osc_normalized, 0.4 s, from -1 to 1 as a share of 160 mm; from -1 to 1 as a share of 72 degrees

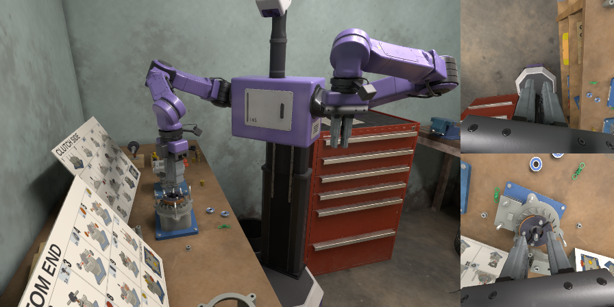R 545 -108 169, 1 0 -100, 19 98 0, 30. L 420 330 317, 0 0 -100, 48 -88 0, 13. Base. Camera 1124 463 534, -79 -50 -34, -53 85 -1

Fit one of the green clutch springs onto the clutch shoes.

[-0.205, -0.185, -0.004, 0.001, 0.000, -0.517, -0.13, 0.000, 0.000, 0.000, 0.000, 0.000, 0.000, 0.72, 0.000, 0.000, 0.000]
